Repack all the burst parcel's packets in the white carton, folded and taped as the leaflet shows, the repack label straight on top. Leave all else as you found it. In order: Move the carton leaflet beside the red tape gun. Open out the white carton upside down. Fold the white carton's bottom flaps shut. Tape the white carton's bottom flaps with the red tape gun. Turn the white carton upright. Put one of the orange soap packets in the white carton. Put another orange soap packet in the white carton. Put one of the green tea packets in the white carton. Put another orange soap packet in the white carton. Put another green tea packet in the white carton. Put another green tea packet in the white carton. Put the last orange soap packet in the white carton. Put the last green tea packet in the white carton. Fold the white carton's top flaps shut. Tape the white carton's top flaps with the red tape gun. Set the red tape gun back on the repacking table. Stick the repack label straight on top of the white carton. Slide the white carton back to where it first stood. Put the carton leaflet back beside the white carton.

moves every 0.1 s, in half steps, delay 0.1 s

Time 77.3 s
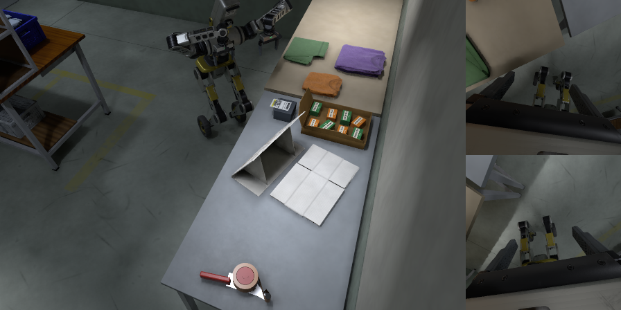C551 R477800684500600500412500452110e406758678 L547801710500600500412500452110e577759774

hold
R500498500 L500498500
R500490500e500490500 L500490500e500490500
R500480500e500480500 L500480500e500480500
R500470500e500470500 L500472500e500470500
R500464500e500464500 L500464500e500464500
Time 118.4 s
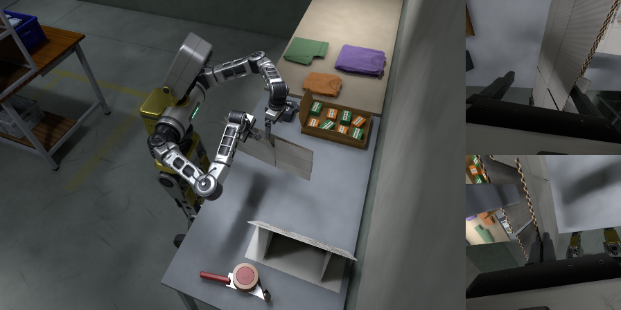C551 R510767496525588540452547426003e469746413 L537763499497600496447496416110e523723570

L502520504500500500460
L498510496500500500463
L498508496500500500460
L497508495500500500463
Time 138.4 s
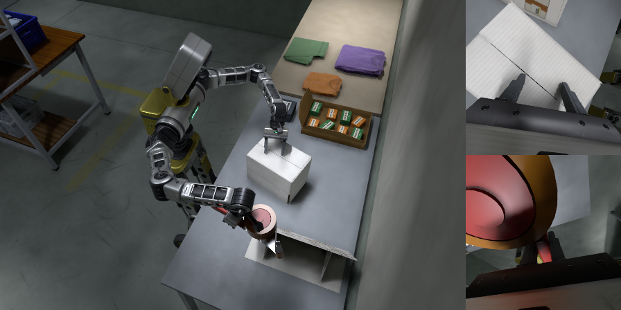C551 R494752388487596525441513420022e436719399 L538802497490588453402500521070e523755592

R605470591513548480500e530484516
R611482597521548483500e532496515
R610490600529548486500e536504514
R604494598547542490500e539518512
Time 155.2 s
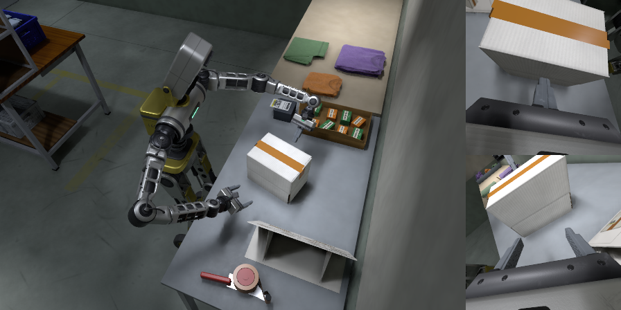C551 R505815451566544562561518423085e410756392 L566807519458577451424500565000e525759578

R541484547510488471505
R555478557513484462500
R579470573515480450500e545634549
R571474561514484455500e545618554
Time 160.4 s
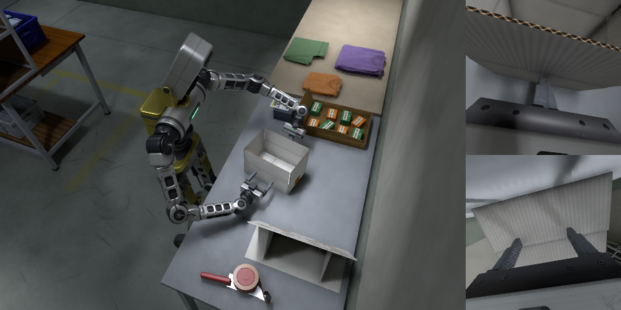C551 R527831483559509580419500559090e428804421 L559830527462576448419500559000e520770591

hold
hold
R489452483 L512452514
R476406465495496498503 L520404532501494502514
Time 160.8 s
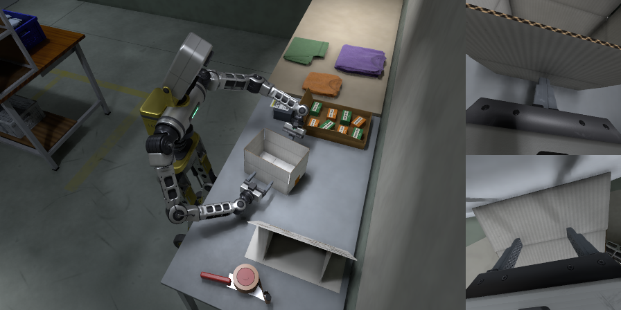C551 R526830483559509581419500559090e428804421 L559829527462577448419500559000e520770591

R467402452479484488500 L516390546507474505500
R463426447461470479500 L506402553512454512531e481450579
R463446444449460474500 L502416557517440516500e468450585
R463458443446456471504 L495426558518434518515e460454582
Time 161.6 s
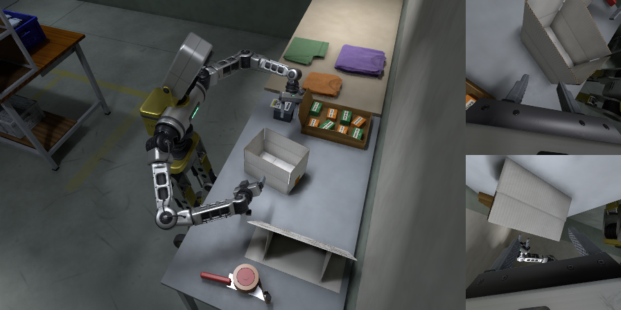C551 R511803459527549583413549499097e426776399 L560793552489583446403478486057e508752620

R470466435444456472500 L477480594519430520500
R469466433444456472500 L474488600519430520509
R471464432443454470500 L471492604521430519500
R472462431443454470505 L470492606520430517509
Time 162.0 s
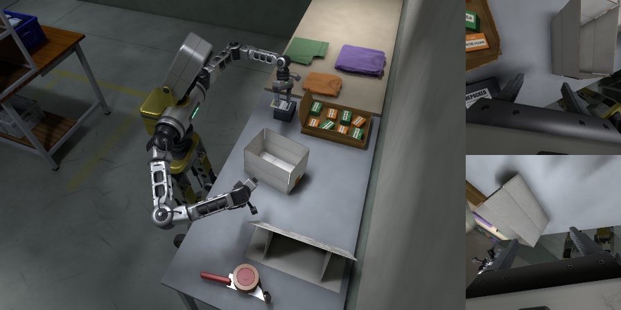C551 R505796444516576563433555450101e426766395 L555789572503590457428472436075e494747633

R472462431443456470500 L470492606520430517500
R474460430444456472500 L468492605519430520509
R476458429444456472500 L468492605519430520500
R476458429443456470504 L468492607520430517508
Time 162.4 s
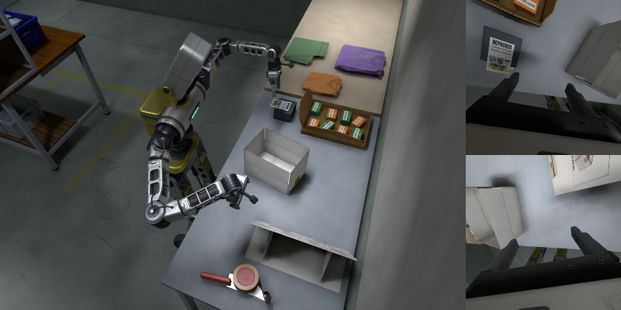C551 R499787429519593532468537413106e423758393 L548787595509596474475477406093e480745640

R476458429443456470500 L466492606520430517500
R479458435446460473500 L463492605521430519509
R489474461468476485500 L466492606521430519500e475500508
R498492487488492495500e487488500 L468492598518436518500e482504504
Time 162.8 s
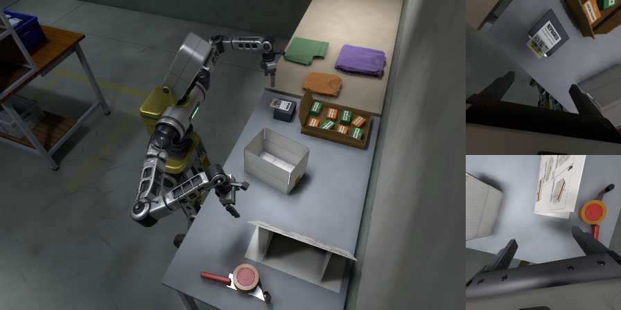C551 R494778415534594502501502400110e413751392 L541785618505600493528491405110e471743643

R502500499 L481494561510460511500
L492498520504486504500
hold
hold
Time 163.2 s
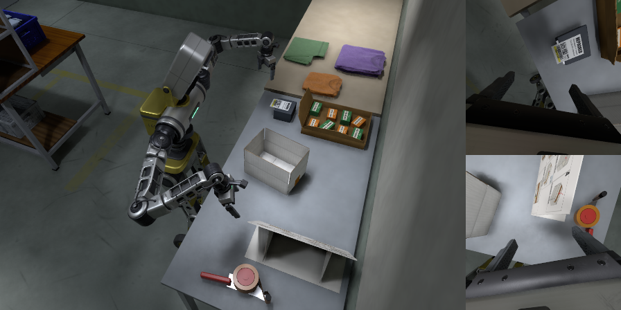C551 R494778414534594500502499400110e411750392 L537784629500600500552500414110e468744644

hold
hold
B500500498
B500500493
B500500486
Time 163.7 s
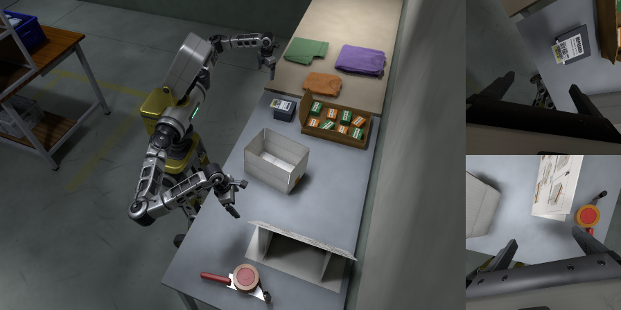C551 R494778414534594500501500400110e410750392 L537784629500600500551500414110e469744644

L500500500 B499500477
R497500499 L502500499 B499500469
B499500462
B499500456
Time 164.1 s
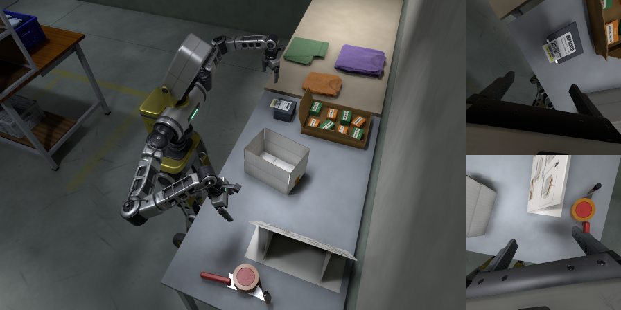C551 R486778410534594498495500400110e402750393 L544784621500600500545500411110e476744641

B499500449
R499500498 B499500443
L501500497 B498500437
B498500432
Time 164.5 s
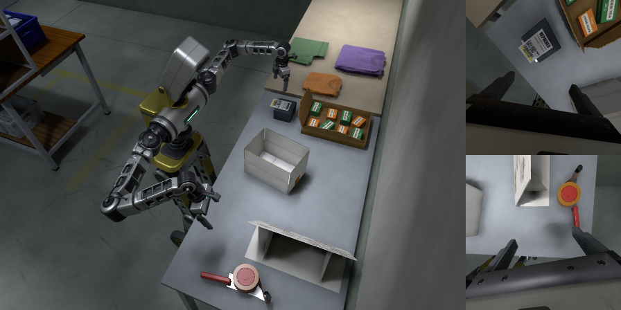C551 R468778402534594493480500402110e382750398 L557784602500600500531500405110e493744631

B498500428
B498500424
B498500421
R498500501 B498500419
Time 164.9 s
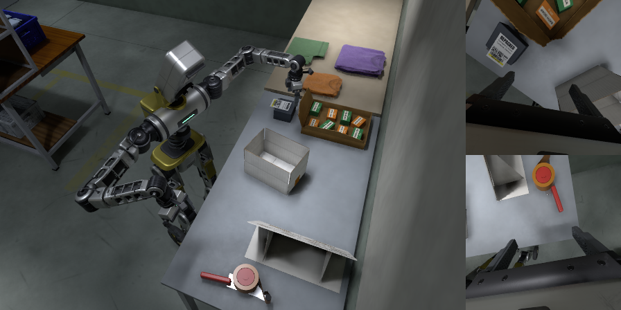C551 R436778394531594485457500410110e348750414 L571785567499600500507500400110e519744608

B498501417
B498501416
R500500500 L500500500 B498500416
B498500417
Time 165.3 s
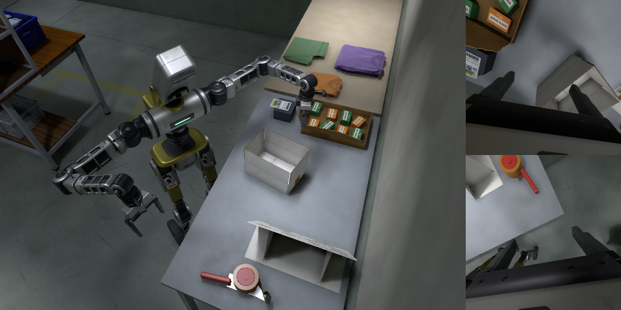C551 R403778396526594478436500423110e323750436 L577785529500600500482500402110e537744582

B498500418
B498500421
B498500424
B498500427
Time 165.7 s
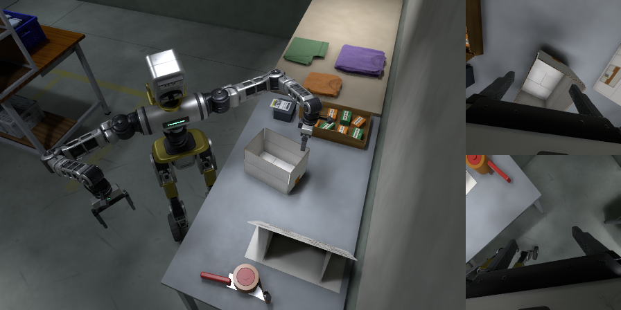C551 R372778404520594472419500441110e304750463 L573785492500600500459500409110e547744553

B498500431
B498500436
B498500441
R502500499 L501500502 B499500447
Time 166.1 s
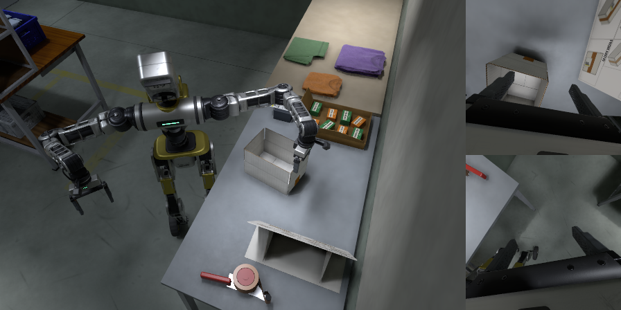C551 R351778416515594469410500457110e296750482 L564784465500600501443500418110e549744534

B499500454
B499500461
B499500468
L501500502 B499500476
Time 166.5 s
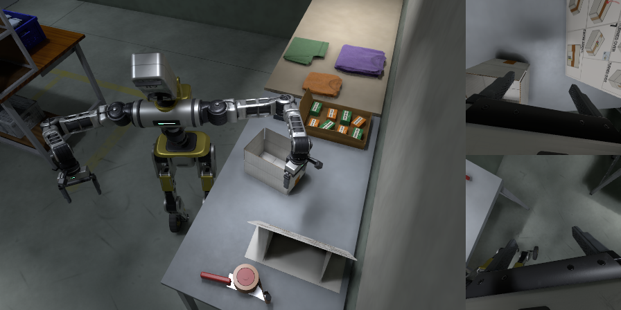C551 R336778427510594467405500470110e291750501 L554784446500600501432500427110e549744516

R502500499 B500500483
L504500503 B500500491
B497500494
B489500487
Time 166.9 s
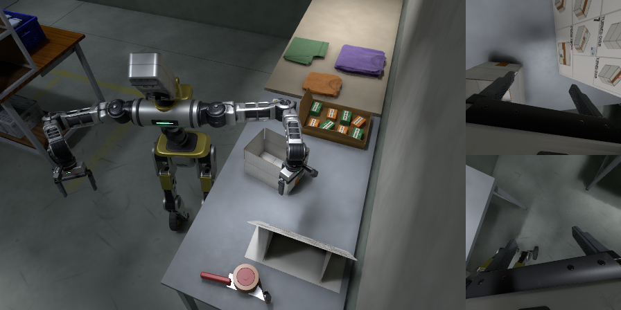C551 R331778432508594467403500475110e290750509 L550784439500600501428500431110e548744510

B477501472
L496498502 B465502457
R498498505 L496498502 B455502445
B447502437
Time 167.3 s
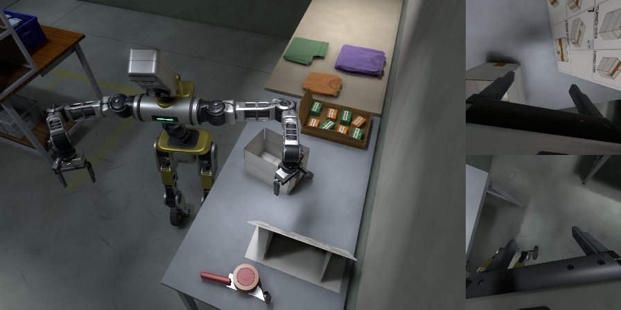C551 R325778447506594466401500483110e290750526 L544785438500600501423500436110e548744509

B443503431
L500500500 B441504427
B441505427
R500500500 B444504432
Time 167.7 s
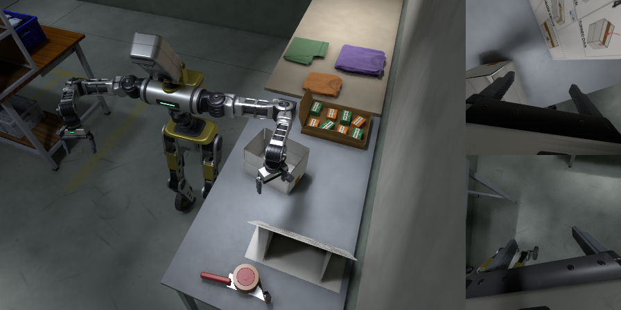C551 R315778499498594466400500506110e301750590 L525784438500600500410500456110e546744506

B451503439
B459502449
R500502496 L501502497 B469501461
B480501476
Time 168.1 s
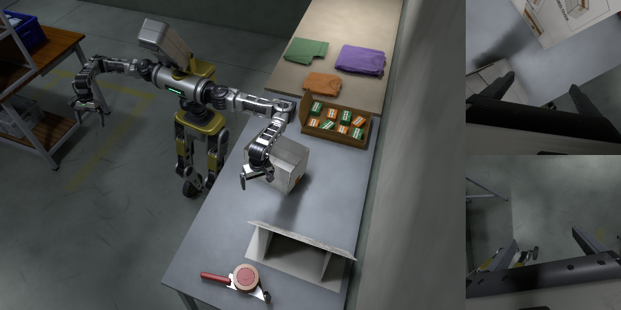C551 R315778534492594466402500522110e313750621 L514784441500600500404500470110e544744504

R500502496 L502500499 B492500491
R501502493 B494500506
B486500520
R501498502 B473499535
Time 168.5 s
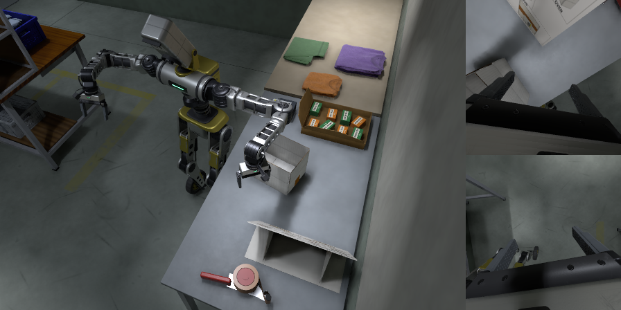C551 R317778543491594467403500525110e318750629 L512784443500600501403500474110e545744506

R504494504500498500500 L508498507 B462498548
B453497558
L502500504 B447497565
B444497571
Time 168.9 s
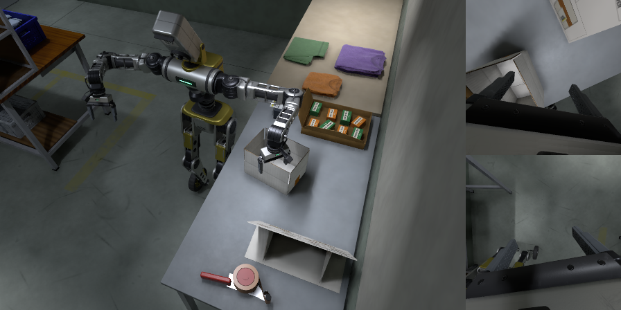C551 R334778539497594466400500509110e321750623 L542785472500600501409500459110e568744545

R501500502 B442496574
R502500499 L500500500 B443496574
B446496570
B451497563
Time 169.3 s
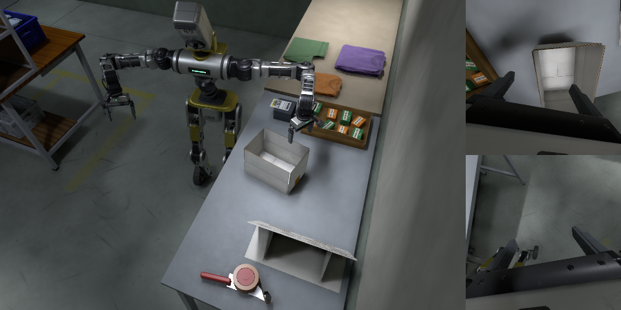C551 R358778538505594466401500486110e327750618 L576784520500600500420500440110e585744596

B458498553
R497502499 B467499542
L498500496 B477499530
R496502497 L497500495 B489500515
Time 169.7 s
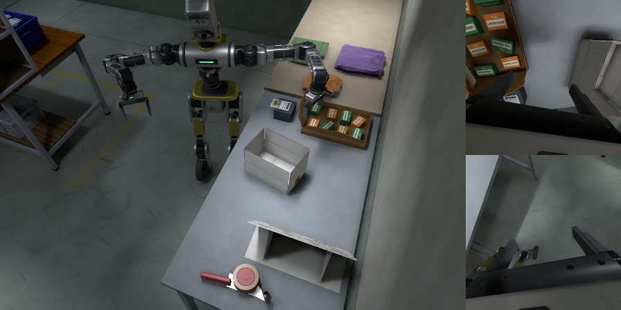C551 R374778542509594467404500472110e331750616 L593784556500600500430500429110e589744628

R497502499 L496500493
R496502497500502500500
hold
hold
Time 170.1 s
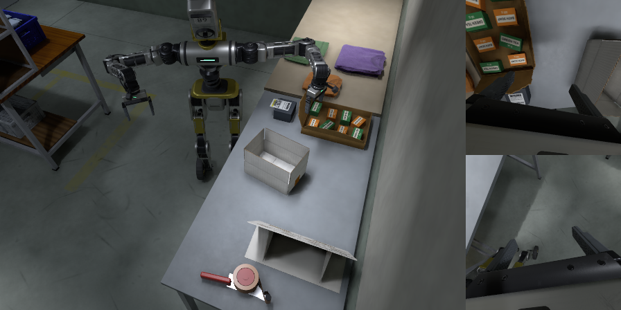C551 R375778541510594468404500471110e331750616 L593784558500600500431500428110e589744629

hold
hold
hold
B503500506
